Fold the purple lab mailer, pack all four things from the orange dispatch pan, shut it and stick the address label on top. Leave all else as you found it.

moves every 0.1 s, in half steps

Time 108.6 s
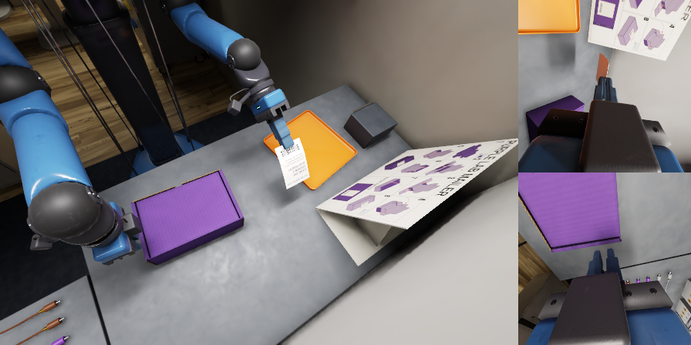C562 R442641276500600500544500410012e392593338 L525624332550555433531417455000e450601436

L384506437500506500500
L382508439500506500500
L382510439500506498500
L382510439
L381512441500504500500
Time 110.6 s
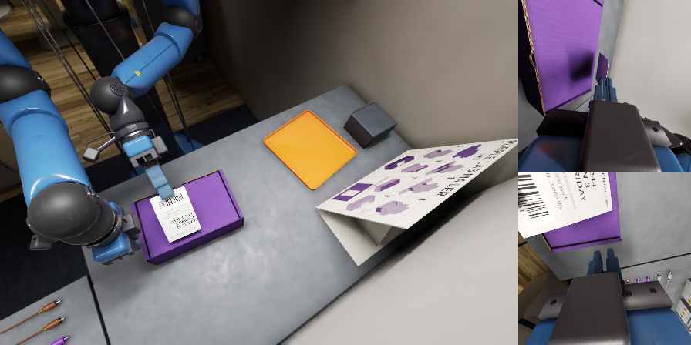C562 R442641276500600500544500410012e392593338 L460627299547553429524415453000e457602417

hold
R529502515 L498528511502502500500
R559504529 L496556519502504500500
R570504537498502498500 L493562526
R570504537 L491556526
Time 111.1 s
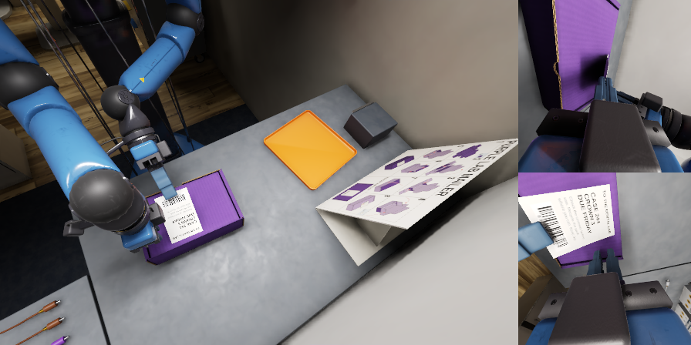C562 R454641282500600499543499410012e396592339 L459638304545553429523416452000e457602421

R570504535 L492552522
R563508533 L491548516
R543526522 L496528509
R522542510500500498500 L498510502
R507542505
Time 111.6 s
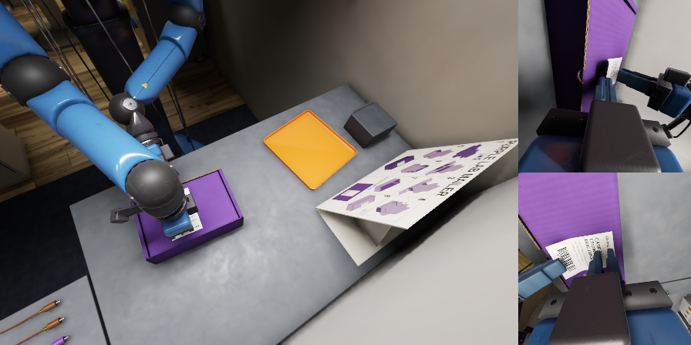C562 R466647288501600499543499410012e404589339 L458646307545553429523415452000e458602423

R500532502
R500518500
hold
R500510500500500500500
hold
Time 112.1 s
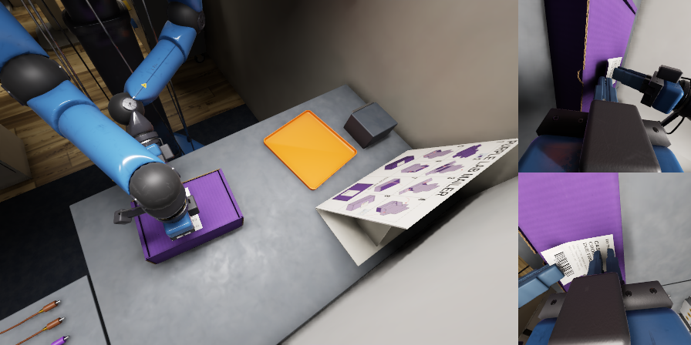C562 R466649288501600498543498410011e404589339 L458645307546553429523415452000e458602423

L500504500500500500514
hold
hold
hold
hold
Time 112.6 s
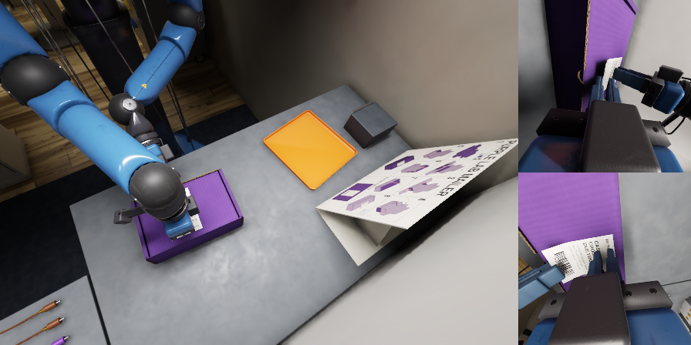C562 R466649288501600498543498410011e404589339 L458646307546553429523415452014e458602423

hold
hold
hold
L500498502
L502482520
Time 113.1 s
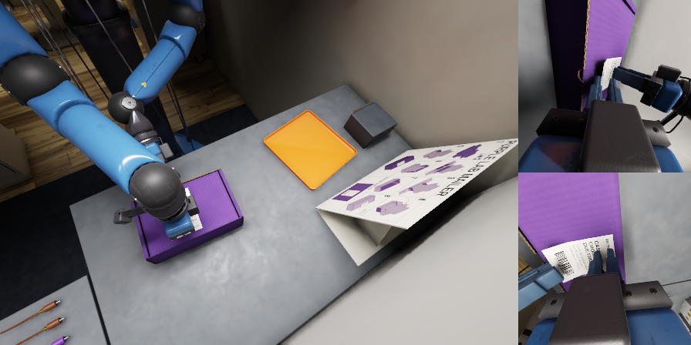C562 R466649288501600498543498410011e404589339 L458644308546553428523415452014e458602423

L510466539
L546456546504504499500
L583456541508508498540
R500500500 L599470530518514497540
R498490500 L600484522527522495540
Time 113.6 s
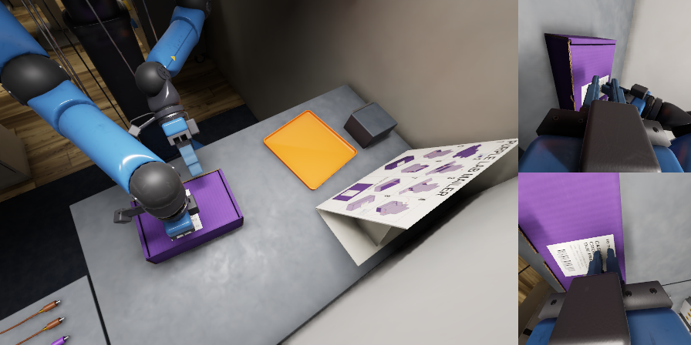C562 R466649289501600498543498410012e404589339 L476634318540560431517421441028e461601438

R491488516 L595492518533528492539
R478496543 L591496517535530491500
R473504552 L591496517535530491500
R484516532 L600496522539534490500
R496524509 L596498520537532493500
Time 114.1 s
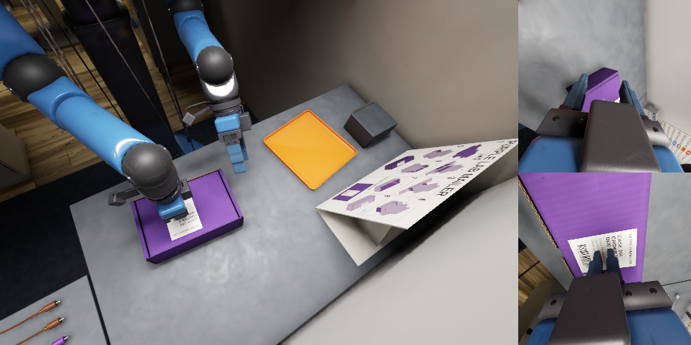C562 R462649297501600498543498410012e398594346 L503632324526579444490445417060e457602430

R502518500 L557502509524518495500
R502506498
R500494498
R494486509
R481488540
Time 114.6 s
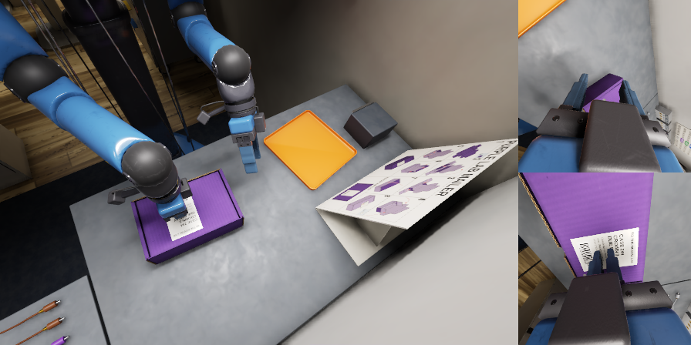C562 R461648299501600498543498410012e397594346 L507632324525582449485451414060e459602425

R473500558
R481518538
R494526511
R500520500
hold
hold
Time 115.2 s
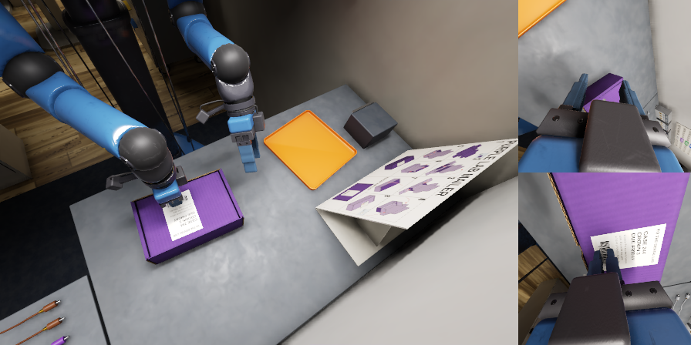C562 R458650306501600498543498410011e392597352 L507632324525582449485451414060e459602425

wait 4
L504504497
hold
hold
R497472494500500500540
R484440489498500500540
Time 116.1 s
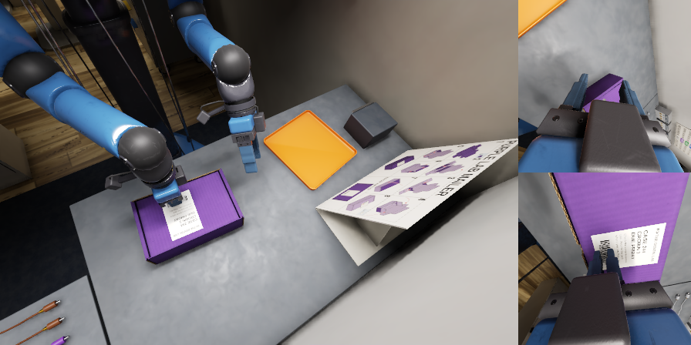C562 R457647306501600498543498410012e392597352 L507632324525582449485451414060e459602425

R446446472495500497540
R406472457491500496540
R387486451489500494540
R384490449489500494532
R386492447489500496500
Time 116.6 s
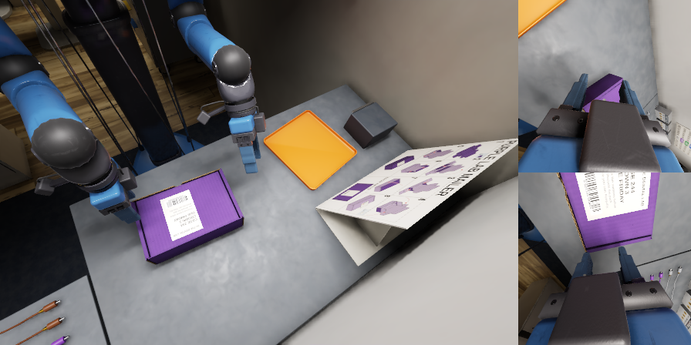C562 R434638294506599490543489410057e378601357 L507632324525582449485451414060e459602425

R397492451489500496500
R437496469491500498500
hold
R498502498
L500502500
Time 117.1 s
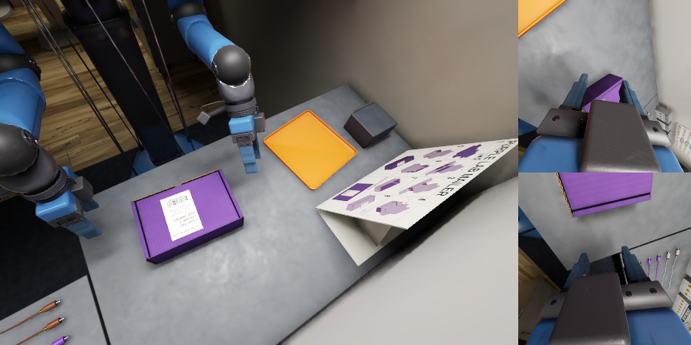C562 R419637288508598485543483411060e372602361 L507632324525582449485451414060e459602425

hold
hold
hold
hold
hold
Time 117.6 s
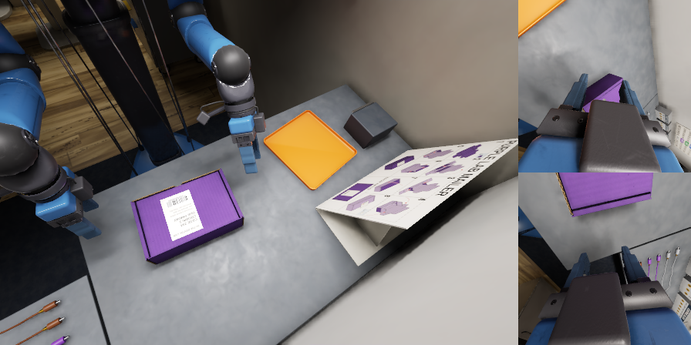C562 R419637288508598484543483411060e372602361 L507632324525582449485451414060e459602424

hold
hold
hold
hold
hold
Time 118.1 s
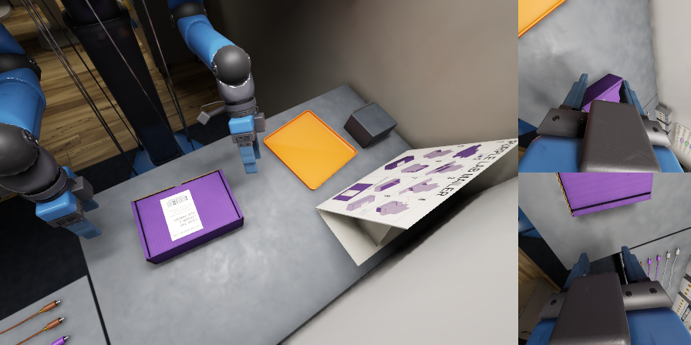C562 R419637288508598484543483411060e372602361 L507632324525582449485451414060e459602424

done
